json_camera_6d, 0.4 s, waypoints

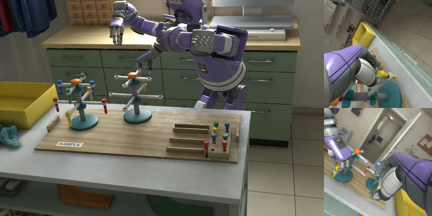R -225 -339 1969, 2 99 12, -19 12 -97, 46, tips 15 16 124, 24 77 125, 6 77 125, -10 40 66. L -91 -154 1891, -8 98 19, 93 14 -33, 13, tips 15 -34 125, 24 -63 125, 6 -61 125, -10 -43 56. Base. Camera 934, -9 -87 -48
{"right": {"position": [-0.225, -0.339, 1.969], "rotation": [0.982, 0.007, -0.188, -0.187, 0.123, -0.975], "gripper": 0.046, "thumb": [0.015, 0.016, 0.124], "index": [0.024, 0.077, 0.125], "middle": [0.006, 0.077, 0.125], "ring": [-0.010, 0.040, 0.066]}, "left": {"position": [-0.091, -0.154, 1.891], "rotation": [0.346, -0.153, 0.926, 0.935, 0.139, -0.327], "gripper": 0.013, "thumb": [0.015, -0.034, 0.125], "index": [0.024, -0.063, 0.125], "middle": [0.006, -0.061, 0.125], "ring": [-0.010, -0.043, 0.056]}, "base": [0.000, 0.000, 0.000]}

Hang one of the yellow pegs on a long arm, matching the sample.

{"right": {"position": [-0.225, -0.339, 1.969], "rotation": [0.982, 0.007, -0.188, -0.187, 0.122, -0.975], "gripper": 0.046, "thumb": [0.014, 0.016, 0.124], "index": [0.024, 0.078, 0.125], "middle": [0.006, 0.077, 0.125], "ring": [-0.010, 0.040, 0.065]}, "left": {"position": [-0.093, -0.139, 1.900], "rotation": [0.261, -0.153, 0.953, 0.964, 0.099, -0.249], "gripper": 0.000, "thumb": [0.016, -0.044, 0.122], "index": [0.023, -0.056, 0.123], "middle": [0.006, -0.057, 0.123], "ring": [-0.010, -0.042, 0.056]}, "base": [0.000, 0.000, 0.000]}
